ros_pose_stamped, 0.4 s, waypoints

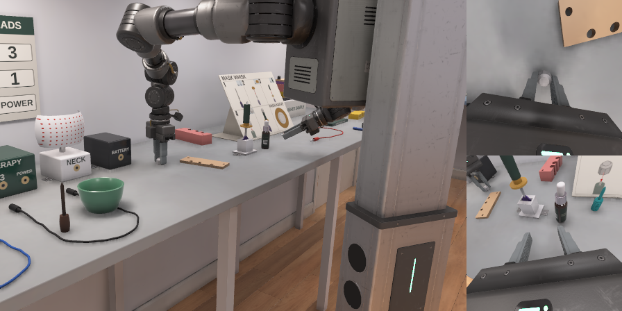R 583 -104 73, 47 71 -53, 83 -56 0, 52. L 562 380 17, 0 0 -100, -96 -30 0, 26. Base. Camera -790 690 403, 89 -38 -26, -38 -92 4
right_pose: {position: {x: 0.5830, y: -0.1044, z: 0.0734}, orientation: {x: -0.770, y: -0.412, z: -0.429, w: 0.229}}
right_gripper: {position: 0.0524}
left_pose: {position: {x: 0.5618, y: 0.3802, z: 0.0175}, orientation: {x: 0.805, y: -0.594, z: 0.001, w: 0.001}}
left_gripper: {position: 0.0256}
base: {forward: 0.0000, left: 0.0000, turn_left: 0.000}

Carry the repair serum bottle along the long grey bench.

right_pose: {position: {x: 0.6033, y: -0.1068, z: 0.0734}, orientation: {x: -0.770, y: -0.412, z: -0.429, w: 0.229}}
left_pose: {position: {x: 0.5619, y: 0.3763, z: 0.0465}, orientation: {x: 0.804, y: -0.595, z: 0.000, w: 0.001}}
left_gripper: {position: 0.0000}
